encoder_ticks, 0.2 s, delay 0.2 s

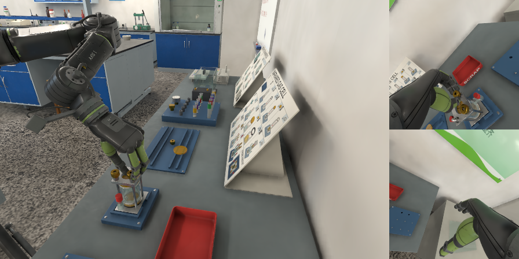R joints 117 37 -76 95 82 -98 56, 501 -148 424, 0 0 -100, 100 0 0, 96, tips 15 -12 123, 21 106 124, 4 106 125, -13 107 122, -28 104 102. L joints 104 57 -115 123 46 -71 82, 482 244 136, 6 11 -99, -99 -10 -7, 10, tips 15 -34 124, 24 -60 125, 6 -59 125, -10 -43 56, -22 -41 51. Torso joints 452. Base. Camera 787 -55 467, -38 79 -48, 90 44 1
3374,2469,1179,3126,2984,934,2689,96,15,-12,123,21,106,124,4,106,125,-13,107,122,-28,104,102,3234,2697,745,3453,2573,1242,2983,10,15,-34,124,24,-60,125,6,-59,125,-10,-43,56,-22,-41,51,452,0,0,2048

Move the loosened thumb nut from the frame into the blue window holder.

3373,2469,1179,3129,2983,935,2690,96,15,-12,123,21,106,124,4,106,125,-13,107,122,-28,104,102,3195,2466,785,3273,2778,868,3474,0,17,-49,119,23,-52,122,6,-52,122,-10,-42,56,-22,-41,50,453,0,0,2048
